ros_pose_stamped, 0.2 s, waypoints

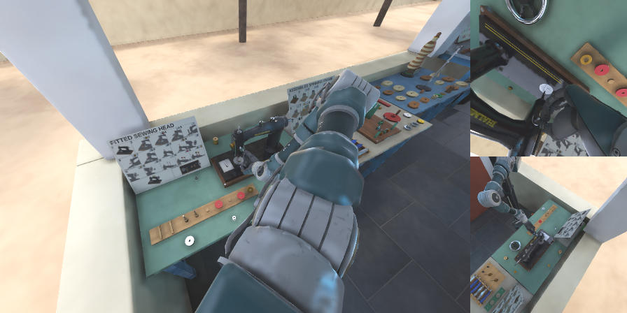R 332 -531 186, 85 -52 -3, -2 1 -100, 20, tips 15 29 124, 24 65 125, 7 63 125, -10 40 64, -21 39 58. Base. Head -57 50. Camera 93 -71 797, 35 -53 -77, -84 -55 0
pose: {position: {x: 0.3315, y: -0.5308, z: 0.1855}, orientation: {x: -0.352, y: 0.624, z: -0.609, w: 0.341}}
gripper: {position: 0.0201}
thumb: {thumb_x: 0.0146, thumb_y: 0.0288, thumb_z: 0.1243}
index: {index_x: 0.0241, index_y: 0.0651, index_z: 0.1249}
middle: {middle_x: 0.0067, middle_y: 0.0628, middle_z: 0.1251}
ring: {ring_x: -0.0101, ring_y: 0.0405, ring_z: 0.0643}
little: {little_x: -0.0211, little_y: 0.0393, little_z: 0.0581}
base: {forward: 0.0000, left: 0.0000, turn_left: 0.000}
head: {pan: -0.990, tilt: 0.875}

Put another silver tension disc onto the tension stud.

pose: {position: {x: 0.3343, y: -0.5314, z: 0.1855}, orientation: {x: -0.352, y: 0.624, z: -0.609, w: 0.341}}
gripper: {position: 0.0052}
thumb: {thumb_x: 0.0156, thumb_y: 0.0323, thumb_z: 0.1238}
index: {index_x: 0.0239, index_y: 0.0638, index_z: 0.1251}
middle: {middle_x: 0.0065, middle_y: 0.0629, middle_z: 0.1250}
ring: {ring_x: -0.0102, ring_y: 0.0405, ring_z: 0.0644}
little: {little_x: -0.0213, little_y: 0.0395, little_z: 0.0567}
base: {forward: 0.0000, left: -0.0001, turn_left: 0.000}
head: {pan: -0.983, tilt: 0.872}
